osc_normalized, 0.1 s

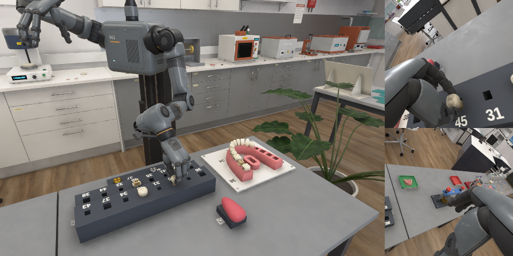R 535 67 512, 0 0 -100, 100 0 0, 96, tips 17 -13 122, 29 106 123, 6 107 125, -18 107 121. L 489 468 85, -1 0 -100, -35 -94 0, 8, tips 16 -28 123, 25 -61 124, 6 -44 72, -13 -40 64. Base. Camera 1012 770 571, -82 -37 -44, -42 91 1

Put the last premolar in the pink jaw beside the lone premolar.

[0.000, 0.000, 0.000, 0.000, 0.000, 0.000, -1.00, 0.000, 0.000, 0.000, 0.000, 0.000, 0.000, 0.000, 0.000, 0.000, 0.000, 0.000, 0.000, -0.005, 0.002, 0.105, 0.000, 0.000, 0.000, 1.00, 0.000, 0.000, 0.000, 0.000, 0.000, 0.000, 0.000, 0.000, 0.000, 0.000, 0.000, 0.000, 0.000, 0.000, 0.000]
